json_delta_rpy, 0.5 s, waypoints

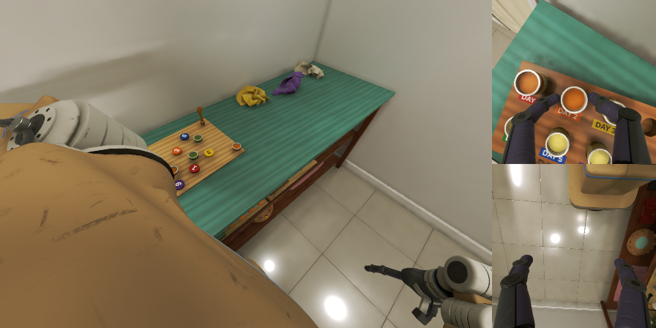R 407 -199 -23, 0 0 -100, 0 100 0, 126, tips 0 -74 146, 0 74 147. L -312 766 63, -20 31 -93, 84 54 0, 43, tips 0 30 146, 0 -30 146. Base. Head 48 51. Camera 66 60 596, 42 47 -78, 74 -67 0

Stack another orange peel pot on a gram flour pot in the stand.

{"right": {"position": {"x": 0.0, "y": -0.2, "z": -0.1}}, "left": {"position": {"x": 48.9, "y": -19.2, "z": 45.2}, "rotation": {"roll": -0.2, "pitch": -0.2, "yaw": -1.2}, "grip": 0.48, "thumb": {"thumb_x": 0.0, "thumb_y": 9.2, "thumb_z": 0.0}, "index": {"index_x": 0.0, "index_y": -8.2, "index_z": 0.1}}, "base": {"forward": 0.0, "left": 0.1, "turn_left": 0.0}, "head": {"pan": -0.1, "tilt": 0.0}}
